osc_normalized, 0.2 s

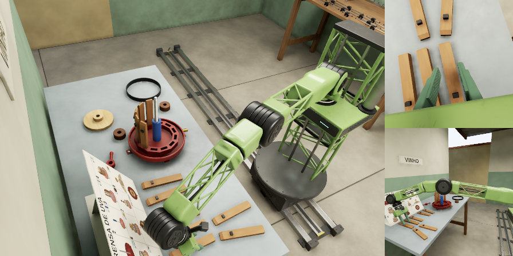R 1033 276 830, -51 7 -86, 13 99 0, 39. Base. Camera 1349 596 1819, -44 -57 -70, -83 56 7

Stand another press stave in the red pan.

[-0.018, 0.002, -0.073, 0.000, 0.000, 0.000, 0.26, 0.000, 0.000, 0.000]
